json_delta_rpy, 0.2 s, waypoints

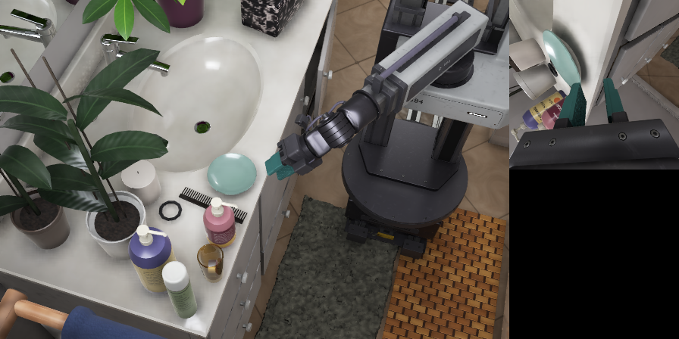R 489 -325 29, 36 -66 -67, -31 59 -75, 28. Base. Camera 1242 -103 1257, -51 -19 -84, -31 95 -2

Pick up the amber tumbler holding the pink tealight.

{"arm": {"position": {"x": -2.3, "y": 19.7, "z": -1.0}, "rotation": {"roll": 0.1, "pitch": 0.0, "yaw": 0.0}}, "base": {"forward": -0.1, "left": 0.0, "turn_left": 0.0}}
